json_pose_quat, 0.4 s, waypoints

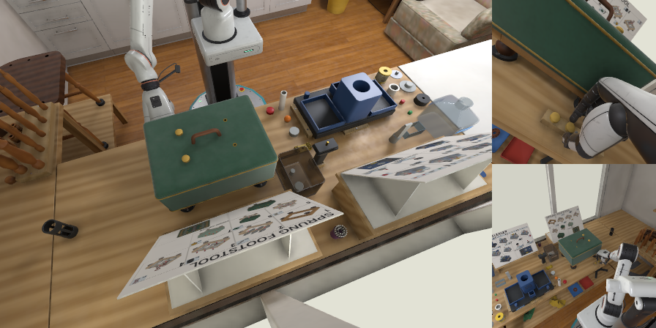R 510 -329 34, 12 1 -99, 99 0 12, 11, tips 22 43 176, 22 88 178, 9 62 105, -14 57 93, -30 55 84. Base. Camera 1123 -218 798, -44 13 -89, 33 94 -2
{"arm": {"position": [0.510, -0.329, 0.034], "rotation": [0.042, 0.705, 0.706, 0.046], "gripper": 0.011, "thumb": [0.022, 0.043, 0.176], "index": [0.022, 0.088, 0.178], "middle": [0.009, 0.062, 0.105], "ring": [-0.014, 0.057, 0.093], "little": [-0.030, 0.055, 0.084]}, "base": [0.000, 0.000, 0.000]}

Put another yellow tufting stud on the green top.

{"arm": {"gripper": 0.004, "thumb": [0.022, 0.047, 0.176], "index": [0.022, 0.085, 0.178], "ring": [-0.014, 0.057, 0.094]}}
